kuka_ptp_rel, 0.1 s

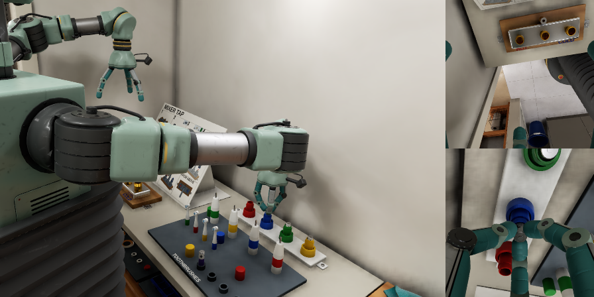R joints 84 38 -96 67 -118 94 35, 602 -306 73, 0 1 -100, -83 56 0, 9, tips 0 -12 145, 11 6 145, -11 6 145. L joints 114 36 -101 71 -116 123 -98, 576 271 338, 0 0 -100, 0 -100 0, 142, tips 0 82 147, 71 -41 147, -71 -41 147. Torso joints 377. Base. Camera -285 -644 593, 81 47 -34, 52 -85 7

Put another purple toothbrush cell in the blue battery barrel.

R: GRIP(0.0)
